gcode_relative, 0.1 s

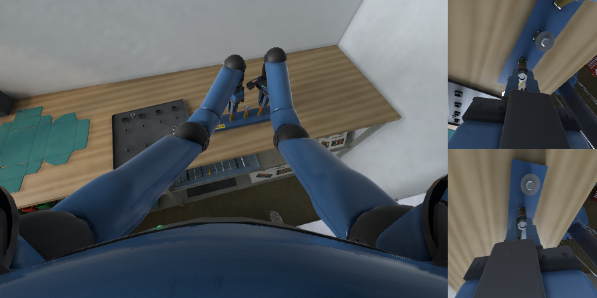R 686 -194 110, 0 0 -100, -84 -55 0, 18. L 651 -47 108, 0 0 -100, -84 -55 0, 18. Base. Camera 95 0 756, 47 -1 -88, -2 -100 0

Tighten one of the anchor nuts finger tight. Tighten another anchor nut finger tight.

T1 G91 G1 X0.1 Y0.0 Z0.0 A-0.1 B0.2 C-12.4 S0.1
T2 G91 G1 X0.0 Y0.0 Z0.0 A0.1 B0.0 C-12.4 S0.1
